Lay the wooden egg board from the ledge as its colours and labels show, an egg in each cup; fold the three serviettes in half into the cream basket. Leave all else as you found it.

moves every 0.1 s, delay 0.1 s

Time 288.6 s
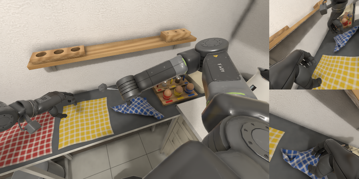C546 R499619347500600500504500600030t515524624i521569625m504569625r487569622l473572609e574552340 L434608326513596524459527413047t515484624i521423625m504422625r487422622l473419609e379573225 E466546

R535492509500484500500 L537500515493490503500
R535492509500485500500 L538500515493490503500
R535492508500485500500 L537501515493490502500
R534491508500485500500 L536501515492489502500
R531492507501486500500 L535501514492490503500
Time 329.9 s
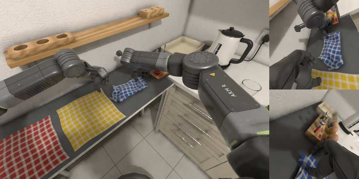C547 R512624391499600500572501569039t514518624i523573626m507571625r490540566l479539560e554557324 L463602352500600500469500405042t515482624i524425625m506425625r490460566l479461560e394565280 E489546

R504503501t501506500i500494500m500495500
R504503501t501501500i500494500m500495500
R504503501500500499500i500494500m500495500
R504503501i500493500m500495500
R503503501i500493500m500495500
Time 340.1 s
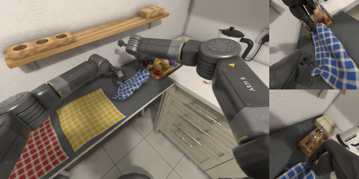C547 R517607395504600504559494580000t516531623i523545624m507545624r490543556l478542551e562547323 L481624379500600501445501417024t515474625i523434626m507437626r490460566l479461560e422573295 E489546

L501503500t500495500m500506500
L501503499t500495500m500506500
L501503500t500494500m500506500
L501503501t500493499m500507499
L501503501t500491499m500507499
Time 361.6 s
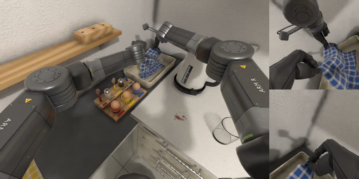C547 R536593434485592537534470589000t515532624i523545624m507545624r490543556l478542551e568549323 L510592403493585552475549416000t519457626i523444625m508451626r490457556l478458551e451556301 E489546

R493510504501500504500 L492509505497500505500
R494507503502500504500 L494507504498500504500
R495505502502500503500 L494506503498500503500
R495503501501499502500 L495504501498500502500
R496503500500499502500 L496502500499500502500
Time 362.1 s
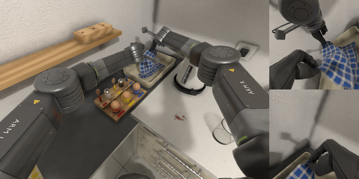C547 R534597437480590538536470589000t515532624i523545624m507545624r490543556l478542551e565552323 L507596405488587548472543414000t519457626i523443625m508451626r490457556l478458551e454556301 E489546

hold
hold
L499499498
R499498498
hold
hold
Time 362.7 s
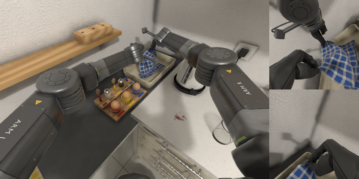C547 R533598437478590538535471589000t515532624i523545624m507545624r490543556l478542551e563553323 L507597406487587547472542414000t519457626i523443625m508451626r490457556l478458551e455557301 E489546

hold
R500494497 L499495498
R500490497500500499500 L499490498502500499500
R501484496500500498500 L500485497503500499500
R501482495500499497500 L500482495504499498500
R503477494500498497500 L502478494505499497500
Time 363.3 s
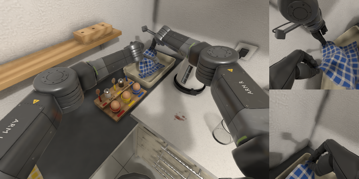C547 R533594437480590538535471589000t515532624i523545624m507545624r490543556l478542551e565551323 L507594405488586550472545415000t519457626i523443625m508451626r490457556l478458551e453555301 E489546

R504474493500498497500 L503475494505500497500
R505473493500498497500 L504475493505500497500
R505474493500498497500 L504476493505499496500e494490500
R505476492500497498500 L506477492505499496500
R506477492501497498500e514487495 L505477492505499496500
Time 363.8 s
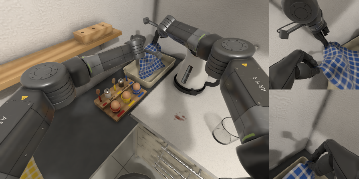C547 R536582435483591537530469590000t515532624i523545624m507545624r490543556l478542551e571544322 L509582403492582557476554419000t519457626i523443625m508451626r490457556l478458551e448551301 E489546

R507479492501497498500 L507480491505500496500
R507480492501496499500 L507480491504500496500
R506482491501496499500 L508483490503499496500
R508483491501496499500 L508484490503499496500
R508485490501496499500 L510485489503499495500
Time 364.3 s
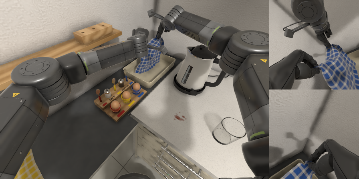C547 R540573431483591538524467591000t515532624i523545624m507545624r490543556l478542551e579539319 L513573400497578562481561423000t519457626i523444625m508451626r490457556l478458551e447549301 E489546

R509485490502496499500 L510485489503499495500
R509485489503496500500 L511486488503500494500
R511486489503496501500 L512487487502500494500
R512487488503495501500 L514488486502500494500e505496500
R512488487504495502500 L516488485502500493500
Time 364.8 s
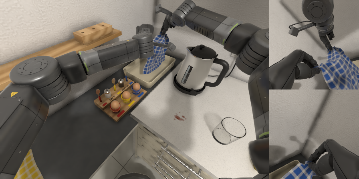C547 R545566427481590540517463591000t515532624i523545624m507545624r490543556l478542551e590538315 L520566395504575566488566426000t519457626i523443625m508451626r490457556l478458551e447548301 E489546

R513489486504495502500e524498487 L516489484502500493500
R513490487504494503500 L517489483501501493500
R513491488504494502500 L516492484501501493500
R511493489504495502500 L514493486501500494500
R509495489504496502500 L512495488500500495500
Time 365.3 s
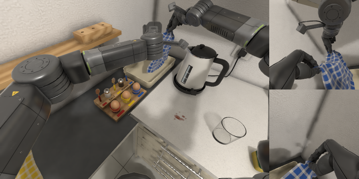C547 R552561422473586544510457590000t515532624i523545624m507545624r490543556l478542551e601538309 L529561387513572568496569427000t519457626i523443625m508451626r490457556l478458551e449548301 E489546

R507496491503497502500 L510496489500500495500
R506497493502497502500 L507497491500500496500
R503497495 L505497494
R502498496501499501500 L502497496500501499500
hold
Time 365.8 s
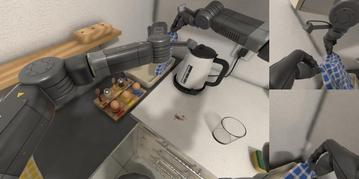C547 R555560419469583546507454588000t515532624i523545624m507545624r490543556l478542551e606539305 L533560384517572568500569427000t519457626i523443625m508451626r490457556l478458551e451549301 E489546

hold
hold
hold
hold
hold
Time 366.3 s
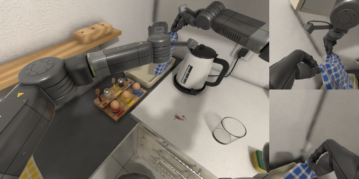C547 R555560418468583546507453588000t515532624i523545624m507545624r490543556l478542551e606539305 L533560383518572567500569427000t519457626i523443625m508451626r490457556l478458551e451549301 E489546

hold
hold
hold
hold
R498500499500502500500 L497500500
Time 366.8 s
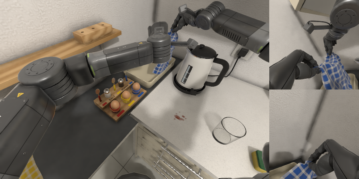C547 R555560418468583546507453588000t515532624i523545624m507545624r490543556l478542551e606539305 L533560383518572567500569427000t519457626i523443625m508451626r490457556l478458551e451549301 E489546

R498501500499504500500 L495501502499500501500
R496503501497505500500 L492503505499500502500
R496504502497506501500 L490504506499501502500
R495507502496508501500 L488507507498501503500
R495509503496508500500 L488509508498500503500e498498500
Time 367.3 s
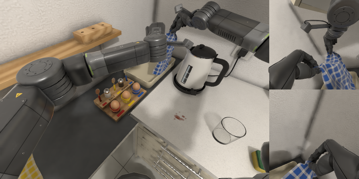C547 R554562420472584546516457589000t515532624i523545624m507545624r490543556l478542551e603539307 L530562386516574566497567426000t519457626i523443625m508451626r490457556l478458551e449549301 E489546

R494510502497507500500 L490511507498500503500
R496511502497506499500 L491513505499500503500
R496512502497504499500 L493516504499500503500
R495512502497503499500 L494516503499500503500
R494511502498503499500 L493515504499500503500
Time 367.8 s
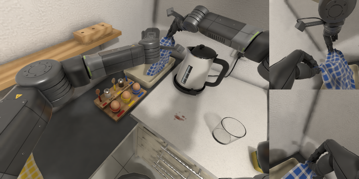C547 R552569422476587543524462590000t515532624i523545624m507545624r490543556l478542551e599541311 L526570390512576564493565424000t519457626i523443625m508451626r490457556l478458551e448551301 E489546

R492509504498502498500 L491512505499500504500
R490507506498502498500 L489508507499500505500
R487507507498501499500 L487507508498500506500
R487506509498501499500 L486506510498500506500
R486505510498501499500 L485505511499499507500
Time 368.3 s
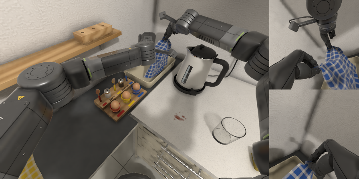C547 R548574425480589540525465590000t515532624i523545624m507545624r490543556l478542551e591542315 L520576394505579562488562422000t519457626i523443625m508451626r490457556l478458551e447552301 E489546

R485505510498502499500e476499510 L485505510500499507500
R485506509 L486506509500499508500
R487505509 L486506510500499508500
R487507508500501500500 L487507509501499508500
R488506509500502501500 L487507509501498508500
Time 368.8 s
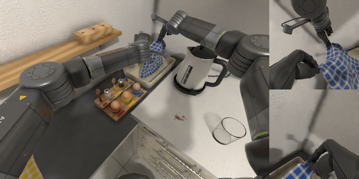C547 R541578431481590539527467590000t515532624i523545624m507545624r490543556l478542551e581543319 L513580400493579562481559422000t519457626i523443625m508451626r490457556l478458551e449552301 E489546

R487507508 L487508509501498508500e507508499
R487507508501501501500 L487508509501498508500
R487507508501501501500 L488509509502498509500
R488506507502502501500 L489507508502498508500
R490507506502502501500 L490506506501498508500
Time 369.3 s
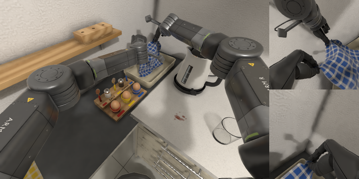C547 R535582436480590540530467589000t515532624i523545624m507545624r490543556l478542551e571546322 L507584405480575563475558422000t519457626i523443625m508452626r490457556l478458551e453555301 E489546

R492505504502501501500 L491505505501498507500
R493503503501500502500 L494504504501499505500
R495502502 L494503502501499504500e507509499
R495501501501501501500 L496501501501499503500e506509498
L497501500
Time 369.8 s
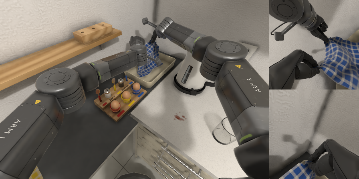C547 R532585438479588542532466589000t515532624i523545624m507545624r490543556l478542551e565548323 L504587408471572563471556422000t519457626i523443625m508452626r490457556l478458551e456558300 E489546

R498499498
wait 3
L499498498
hold
R500498497
hold
hold
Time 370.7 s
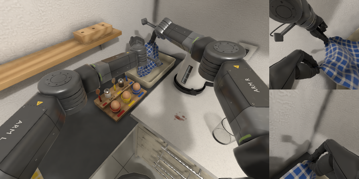C547 R532585438479588542532466588000t515532624i523545624m507545624r490543556l478542551e565548323 L504587408471572563471556423000t519457626i523443625m508452626r490457556l478458551e456558300 E489546

hold
hold
R497499499 L498500499
R496501500501499501500 L496502500499501500500
R494503501502499502500 L495504502
R494505502502500503500 L493505503498501501500
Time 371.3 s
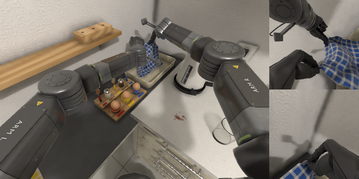C547 R531585439478588543532465588000t515532624i523545624m507545624r490543556l478542551e564549323 L503588409471572563471556422000t519457626i523443625m508452626r490457556l478458551e456558300 E489546

R492507503502500503500 L493506503497502501500
R492509504503500504500 L492507503497503500500
R492509503503500504500 L492508503497503499500
R493510501503500504500 L493508503497503500500
R495510500503500504500 L495508502497503500500
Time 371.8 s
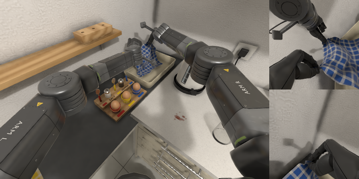C547 R527590442472584546534464587000t515532624i523545624m507545624r490543556l478542551e559554323 L500592411473575560468552421000t519457626i523443625m508452626r490457556l478458551e455559300 E489546

R498511499503500504500 L497508500497503499500
R499512498502500505500 L498508499496502498500
R499511498502501504500 L498507499496502498500
R500511497501501504500 L499506498496503498500
R499509496501500503500 L499505498497503498500
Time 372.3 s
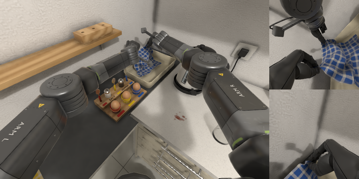C547 R526596443466580549537463585000t515532624i523545624m507545624r490543556l478542551e558559323 L499597412478580556465547419000t519457626i523443625m508452626r490457556l478458551e456561300 E489546

R500507496501500503500 L498504498497502498500
R500506497501500502500 L499504498497501498500
R501504497501501502500 L499502498498501499500
R500502497 L499501497499501499500
hold
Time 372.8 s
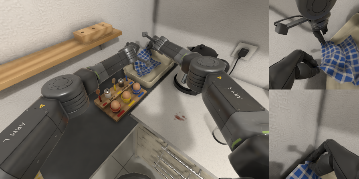C547 R527600442463578551539464584000t515532624i523545624m507545624r490543556l478542551e559561323 L499599412481583553464544418000t519457626i523443625m508452626r490457556l478458551e456561300 E489546

R499499497
hold
hold
hold
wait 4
R499496497500499499500 L499497497502500502500
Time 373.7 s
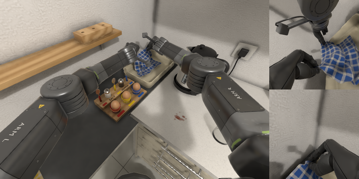C547 R527600442463578551540464584000t515532624i523545624m507545624r490543556l478542551e559561323 L499600412482583553464544418000t519457626i523443625m508452626r490457556l478458551e456561300 E489546

R500494497 L500495497504500505500
R500491497499498498500 L500493496506500508500
R500489496499498497500 L501491496508500511500
R500485497499497496500 L501489496510499513500
R500483497499497495500 L501487496511499514500
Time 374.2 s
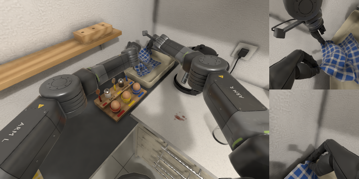C547 R527597442465580548535463586000t515532624i523545624m507545624r490543556l478542551e560559323 L499596411470573562457547423000t519457626i523443625m508452626r490457556l478458551e455561300 E489546

R499481497500497495500 L502485496512499513500
R499481496500497496500 L501484497511499512500
R500481496500497497500e502488501 L501483497510499510500e505503500
R499480497500497498500 L501483497508499509500e505504499
R499478497500498498500 L500483496507499507500e503504500
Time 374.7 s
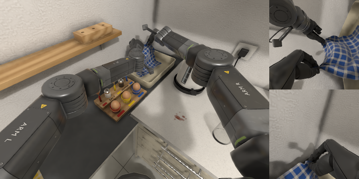C547 R527588442467582546528462588000t515532624i523545624m507545624r490543556l478542551e561553323 L500588411456553572448551431000t519457626i523443625m508453625r490457556l478458551e456562300 E489546

R499479497500499498500 L500481497506499506500e503500500
R500479497 L499480497504499504500
R500479497500499499500 L500479498503499502500
R500477497 L500479498502500500500
R499477497501499500500 L500478498502499498500
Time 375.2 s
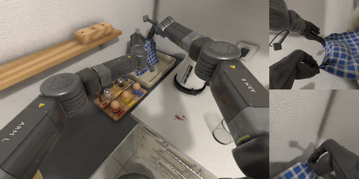C547 R527578442468583545526461589000t515532624i523545624m507545624r490543556l478542551e562548323 L500578411452545575446552434000t519457626i523443625m507453625r490457556l478458551e456559300 E489546

R499476497501500501500 L499476497501499497500
R499477497501500501500 L500476497501498496500
R499478498502500501500 L499477498501498496500
R499479498502500502500 L499479498501498495500
R499482497 L499482498501499495500e503489501
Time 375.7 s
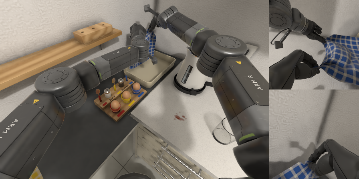C547 R527567442467582547526460588000t515532624i523545624m507545624r490543556l478542551e563544323 L500567410453547574452557433000t519457626i523443625m507453625r490457556l478458551e456555301 E489546

R499486497501499501500 L500485498501499496500e502488499
R499489497 L499488498500499497500
R499492498501500501500 L499491498500499497500
R499493498
hold
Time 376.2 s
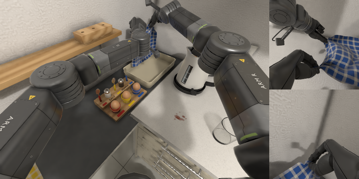C547 R527562442465580548527459587000t515532624i523545624m507545624r490543556l478542551e563542323 L501562410455550574456560433000t519457626i523443625m507453625r490457556l478458551e456551301 E489546

hold
hold
hold
R499499497
hold
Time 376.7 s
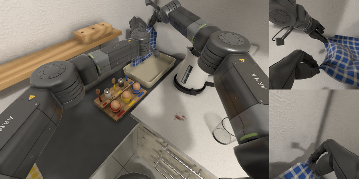C547 R527562442465580548527459587000t515532624i523545624m507545624r490543556l478542551e563542323 L501562410454550574456560433000t519457626i523443625m507453625r490457556l478458551e456551301 E489546

hold
hold
hold
hold
hold
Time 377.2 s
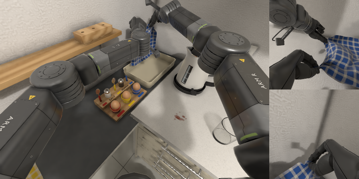C547 R527562442465580548527459587000t515532624i523545624m507545624r490543556l478542551e563542323 L501563410454550574456560433000t519457626i523443625m507453625r490457556l478458551e456551301 E489546

R499501496500500499500 L499501497500500499500
R500503496500500498500 L500504497499500498500
R501506495499501497500 L501508496498500497500
R502509495499501497500 L503510496498500496500
R504511494498501496500 L504512495498500494500
